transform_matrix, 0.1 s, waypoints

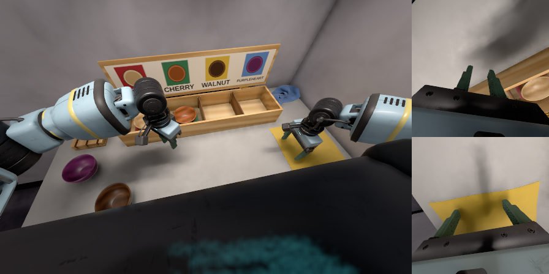R 369 -438 35, -1 0 -100, 100 0 -1, 96. L 439 64 122, 0 -1 -100, 72 69 0, 35. Base. Head -12 55. Camera 147 -14 550, 56 -11 -82, -20 -98 0
right matrix: 0.004 1.000 -0.013 0.369 1.000 -0.004 -0.002 -0.438 -0.002 -0.013 -1.000 0.035; gripper: 0.096
left matrix: -0.692 0.722 0.000 0.439 0.722 0.692 -0.006 0.064 -0.004 -0.004 -1.000 0.122; gripper: 0.035
base: 0.000 0.000 0.000
head: -0.201 0.967

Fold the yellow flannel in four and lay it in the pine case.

right matrix: 0.004 1.000 -0.010 0.372 1.000 -0.004 -0.003 -0.439 -0.003 -0.010 -1.000 0.028; gripper: 0.100
left matrix: -0.467 0.884 -0.006 0.420 0.884 0.467 -0.002 0.062 0.001 -0.007 -1.000 0.111
head: -0.209 0.959
